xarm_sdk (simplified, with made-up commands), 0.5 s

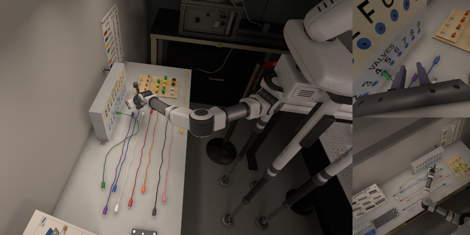R 918 -140 898, 51 -48 -71, -69 -72 0, 29. Base. Camera 646 717 1760, 0 -67 -74, -99 -9 9
arm.set_servo_cartesian([918.0, -140.0, 897.6, -179.7, -44.7, -43.8])
arm.set_gripper_position(220)
base.move(0.0, 0.0, 0.0)

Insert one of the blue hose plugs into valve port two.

arm.set_servo_cartesian([904.2, -170.7, 888.7, -179.8, -44.6, -66.4])
base.move(0.2, 0.0, 0.0)
